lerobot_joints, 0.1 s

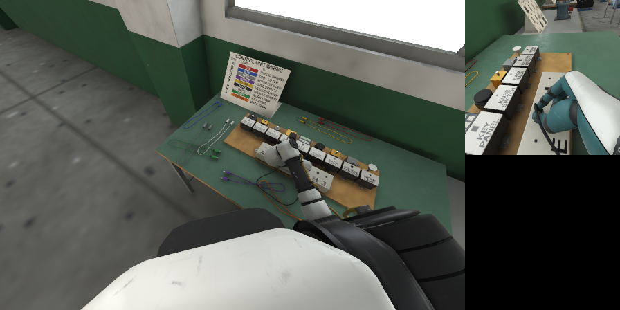R joints 1 20 99 142 106 -35, 354 -443 98, 39 -57 -72, -78 -62 7, 0, tips 17 36 124, 17 55 126, 6 43 70, -10 41 62, -21 40 56. Torso joints 433. Base. Head -12 57. Camera 57 -17 762, 53 -11 -84, -21 -98 0
{"j1.pos": 0.7, "j2.pos": 20.4, "j3.pos": 98.6, "j4.pos": 142.2, "j5.pos": 106.4, "j6.pos": -35.4, "grip.pos": 0, "thumb_x.pos": 17.1, "thumb_y.pos": 36.5, "thumb_z.pos": 124.3, "index_x.pos": 16.8, "index_y.pos": 54.8, "index_z.pos": 125.7, "middle_x.pos": 5.9, "middle_y.pos": 43.3, "middle_z.pos": 69.9, "ring_x.pos": -9.7, "ring_y.pos": 41.0, "ring_z.pos": 62.3, "little_x.pos": -21.3, "little_y.pos": 39.8, "little_z.pos": 56.1, "t1.pos": 433.2, "forward.pos": 0.0, "left.pos": 0.0, "turn_left.pos": 0.0, "pan.pos": -12.3, "tilt.pos": 57.4}

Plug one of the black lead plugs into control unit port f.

{"j1.pos": 1.0, "j2.pos": 20.0, "j3.pos": 96.3, "j4.pos": 142.5, "j5.pos": 105.0, "j6.pos": -34.7, "grip.pos": 0, "thumb_x.pos": 15.8, "thumb_y.pos": 44.9, "thumb_z.pos": 121.7, "index_x.pos": 17.7, "index_y.pos": 46.1, "index_z.pos": 122.7, "middle_x.pos": 5.9, "middle_y.pos": 43.3, "middle_z.pos": 69.7, "ring_x.pos": -9.7, "ring_y.pos": 41.1, "ring_z.pos": 62.3, "little_x.pos": -21.4, "little_y.pos": 39.9, "little_z.pos": 56.0, "t1.pos": 432.9, "forward.pos": 0.0, "left.pos": -0.2, "turn_left.pos": 0.0, "pan.pos": -12.3, "tilt.pos": 57.4}
